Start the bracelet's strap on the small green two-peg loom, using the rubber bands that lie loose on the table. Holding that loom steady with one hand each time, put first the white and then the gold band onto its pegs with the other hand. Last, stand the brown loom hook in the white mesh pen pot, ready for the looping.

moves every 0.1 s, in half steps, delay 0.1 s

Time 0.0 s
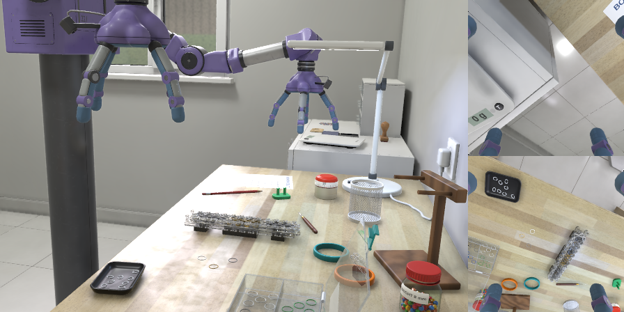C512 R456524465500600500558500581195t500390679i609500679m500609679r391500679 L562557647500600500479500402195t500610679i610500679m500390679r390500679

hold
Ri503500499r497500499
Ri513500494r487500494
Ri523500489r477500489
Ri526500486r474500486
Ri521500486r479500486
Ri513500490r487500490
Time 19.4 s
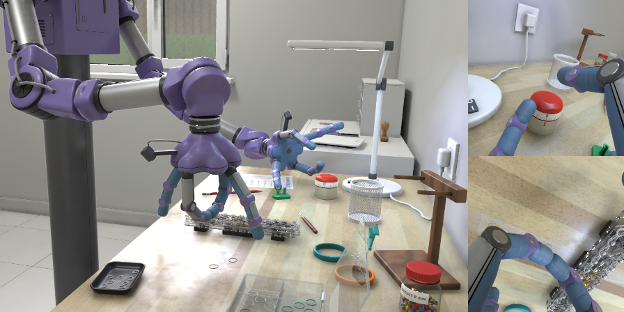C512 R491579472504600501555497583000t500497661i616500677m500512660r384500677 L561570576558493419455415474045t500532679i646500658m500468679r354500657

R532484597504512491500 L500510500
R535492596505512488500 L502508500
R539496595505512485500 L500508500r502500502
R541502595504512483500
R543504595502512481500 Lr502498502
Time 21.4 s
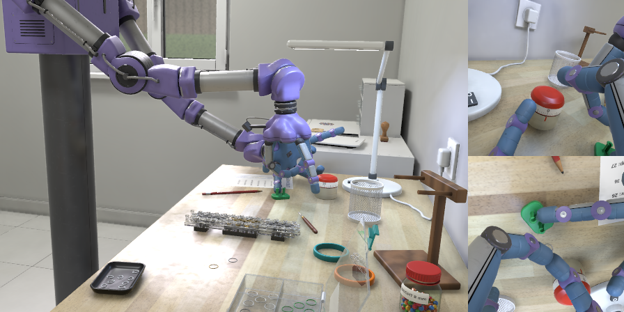C512 R541581557509600504588490547000t500497661i616500677m500512660r384500677 L561572576559494419457414475045t500532679i646500658m500468679r353501657

R500502500502500500500 Lr494496494
hold
Lr495496495
hold
R500504498
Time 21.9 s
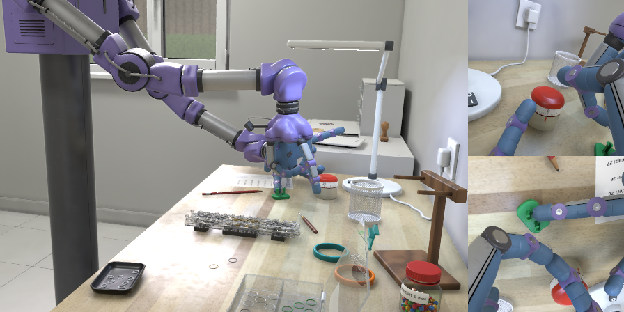C512 R542581558509599505588490547000t500497661i616500677m500512660r384500677 L561572576559494419457413475045t500532679i646500658m500468679r353500656

R501512498499502502500
R501520498
R501524498499502502500
R498526499
R496522499
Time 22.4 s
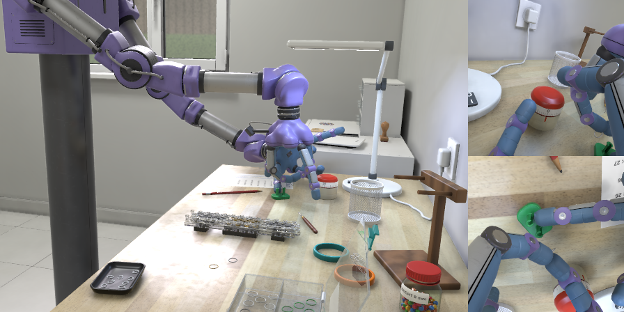C512 R542585557507600504588492546000t500497661i616500677m500512660r384500677 L561572576559494419457413475045t500532679i646500658m500468679r353500657

R494514499
R489508496
R485502495 Lr495496494
R482502494
R483500496 Lr497496496
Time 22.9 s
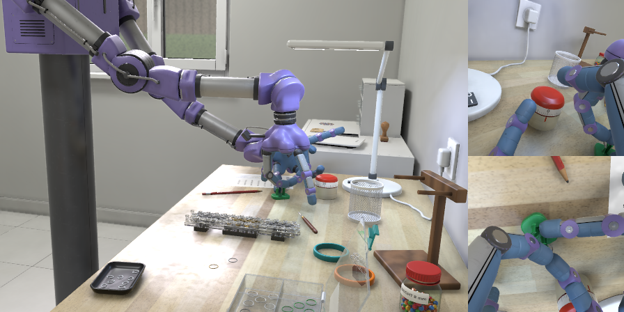C512 R539588556507600504588492546000t500497661i616500677m501512660r384500677 L561572576559494419457413475045t500532679i646500658m500468679r353500657

R483500496 Lr498496497
R483500496 Lr498497497
R481500496 Lr498497497
R481502496501500496500 Lr497497496
R484504494509500486500 Lr495498494
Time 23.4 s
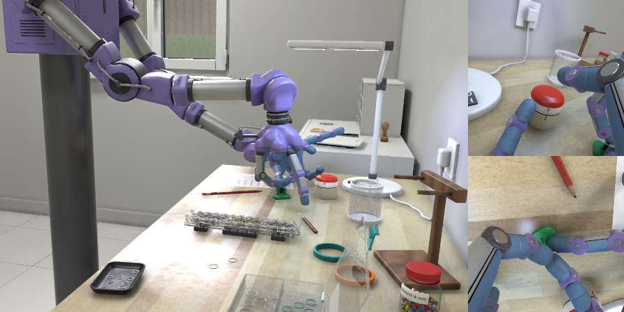C512 R534588555508600504588491546000t500497661i616500677m501512660r384500677 L561572576559494419456414475045t500532679i646500658m500468679r359499662

R486506491515500476500 Lr493498492
R487508489517500469500 Lr490498490
R487508491516500465500 Lr489499489
R490508492516500465500 Lr492499490
R490506494517500467500 Lr492498490
